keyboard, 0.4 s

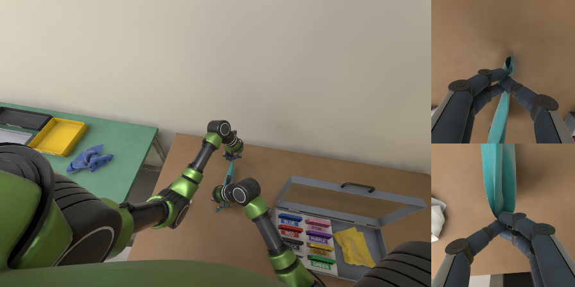R 30 797 189, 0 100 0, 98 0 -22, 0, tips 0 -7 145, 12 3 147, -12 1 146. L 82 798 414, 0 100 0, 98 0 -22, 0, tips 0 5 146, 12 -5 146, -12 -4 147. Base. Camera 1775, 0 85 53, 100 0 0

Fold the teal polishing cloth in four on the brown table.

R> d11 r26 s3 L> d11 r26 s3
